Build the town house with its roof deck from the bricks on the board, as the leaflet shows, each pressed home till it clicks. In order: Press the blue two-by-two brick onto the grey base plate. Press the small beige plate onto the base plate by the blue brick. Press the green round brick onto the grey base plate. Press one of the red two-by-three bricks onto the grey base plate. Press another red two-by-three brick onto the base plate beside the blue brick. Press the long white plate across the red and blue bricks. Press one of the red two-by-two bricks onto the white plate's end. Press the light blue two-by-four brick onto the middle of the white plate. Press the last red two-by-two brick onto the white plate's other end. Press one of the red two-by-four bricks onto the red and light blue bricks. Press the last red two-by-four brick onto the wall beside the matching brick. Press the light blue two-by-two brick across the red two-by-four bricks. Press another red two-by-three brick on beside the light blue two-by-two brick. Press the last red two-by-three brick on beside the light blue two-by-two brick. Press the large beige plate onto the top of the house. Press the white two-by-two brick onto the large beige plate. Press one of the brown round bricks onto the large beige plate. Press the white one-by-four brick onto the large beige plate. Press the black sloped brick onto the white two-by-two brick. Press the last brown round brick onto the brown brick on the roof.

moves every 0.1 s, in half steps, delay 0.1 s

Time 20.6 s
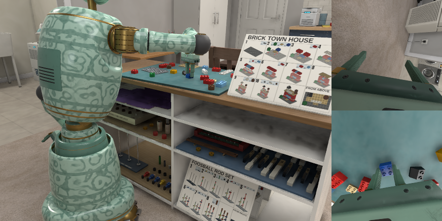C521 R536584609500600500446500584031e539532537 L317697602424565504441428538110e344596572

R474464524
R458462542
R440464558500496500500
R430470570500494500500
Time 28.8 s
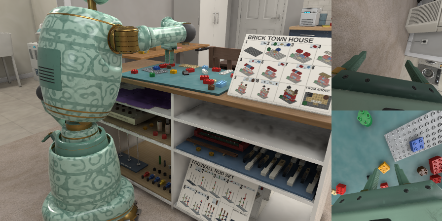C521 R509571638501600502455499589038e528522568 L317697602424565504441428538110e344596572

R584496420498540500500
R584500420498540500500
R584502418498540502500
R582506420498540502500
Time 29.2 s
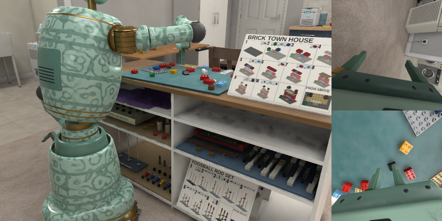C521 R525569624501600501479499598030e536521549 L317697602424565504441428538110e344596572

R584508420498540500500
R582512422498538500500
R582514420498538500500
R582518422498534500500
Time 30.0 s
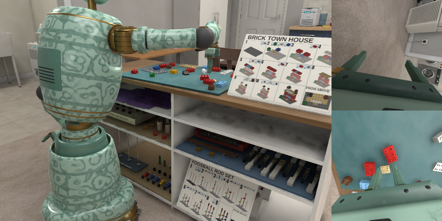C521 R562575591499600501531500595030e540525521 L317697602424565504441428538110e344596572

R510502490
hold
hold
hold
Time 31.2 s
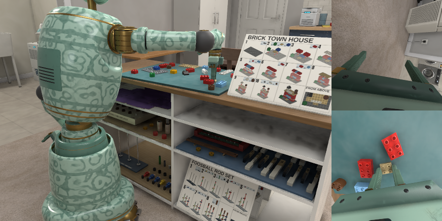C521 R566585588500600500534500594030e540528520 L317697602424565504441428538110e344596572

R500502500500500500471
hold
hold
hold
hold
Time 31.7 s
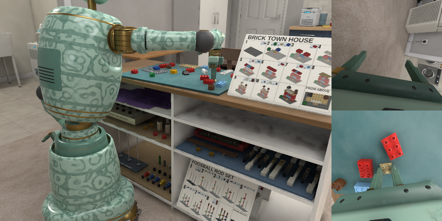C521 R566585588500600500534500594025e540528520 L317697602424565504441428538110e344596572

hold
R498488498
R498474500
R490456508
R476450520500498500500
R454456536500492500500
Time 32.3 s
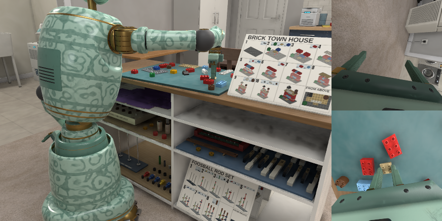C521 R565580588500600500534500594025e540526520 L317697602424565504441428538110e344596572

R436470550498488500500
R422478562498482500500
R416480566500478502500
R412482568500470502500
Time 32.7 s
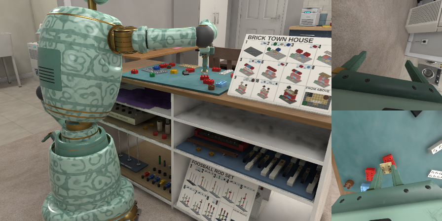C521 R552573598501600500526500597025e540523526 L317697602424565504441428538110e344596572

R414484568500466500500e494484564
R412486570500464500500e490482570
R414488568502462502500
R416494568502462502500
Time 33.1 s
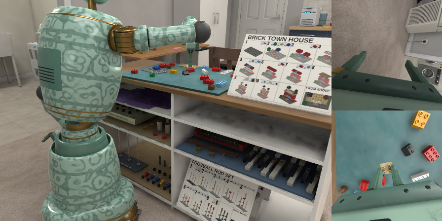C521 R533570612501600499503501600025e539519540 L317697602424565504441428538110e344596572

R414496568502462502500
R412500568500462500500
R414502568500462500500
R414504568502464500500
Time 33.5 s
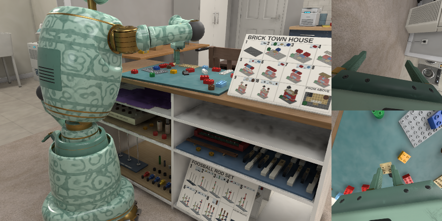C521 R517569624500600500478500598025e534519556 L317697602424565504441428538110e344596572

R414506568502464500500
R414510568502466500500
R414514568502470500500
R422516562502478500500
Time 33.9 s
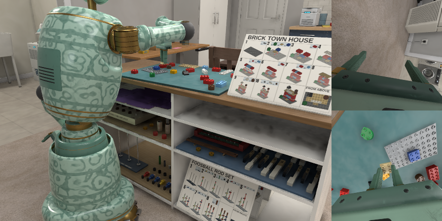C521 R496571640500600499450501586025e524521574 L317697602424565504441428538110e344596572

R432518554502482500500
R452520540502488500500
R470520524502492500500
R488512510
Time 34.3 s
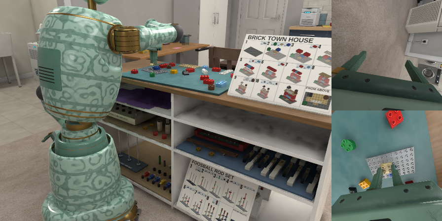C521 R482574651500600499439501579025e512525586 L317697602424565504441428538110e344596572

hold
hold
hold
R500500500
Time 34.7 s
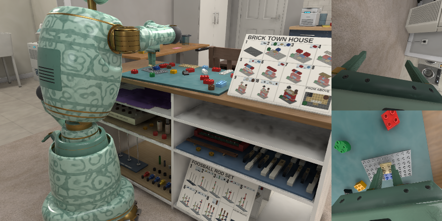C521 R480576653500600500437500578025e511526587 L317697602424565504441428538110e344596572

hold
R500506500
R502516502502500500500
R502524502
R502522502502500500500
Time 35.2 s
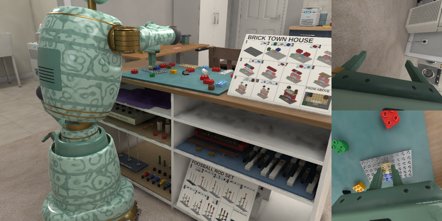C521 R480578653500600500437500578025e511527587 L317697602424565504441428538110e344596572

R502518500
R502514500
R498510500
R494504500
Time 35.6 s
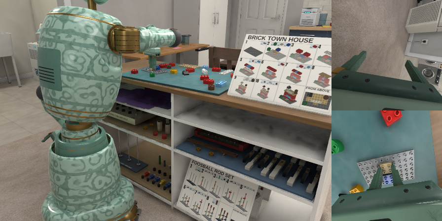C521 R480582653500600501437499578025e511530587 L317697602424565504441428538110e344596572

R496504502
R502502502
R504504500
R502502494
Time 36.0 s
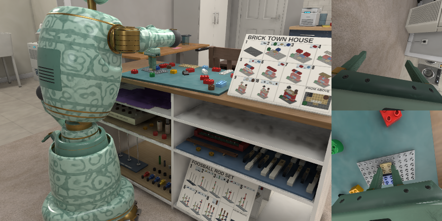C521 R480583654500600501437499578025e510530587 L317697602424565504441428538110e344596572

R500510494
R498526498
R498534500
hold
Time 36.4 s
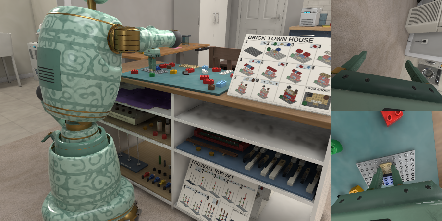C521 R480583653500600502437499578025e511531587 L317697602424565504441428538110e344596572

R500522500
R500508500
R500502500
hold
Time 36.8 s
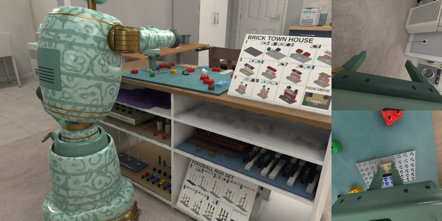C521 R480583653500600501437499578025e511531587 L317697602424565504441428538110e344596572

hold
R500502500500500500510
R500502500500500500509
hold
hold
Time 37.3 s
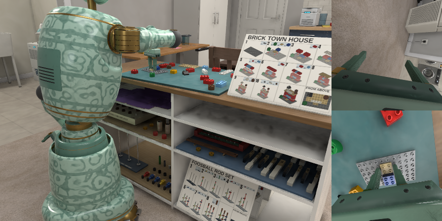C521 R480583653500600501437499578035e511531587 L317697602424565504441428538110e344596572

R498496498
R498486498
R500474498
R500462488
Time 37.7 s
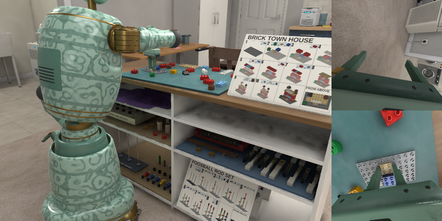C521 R480583653500600501437499578034e511531587 L317697602424565504441428538110e344596572

R500454474500502500500
R500460450500506502500
R500476428498510502500
R500490410498514500500
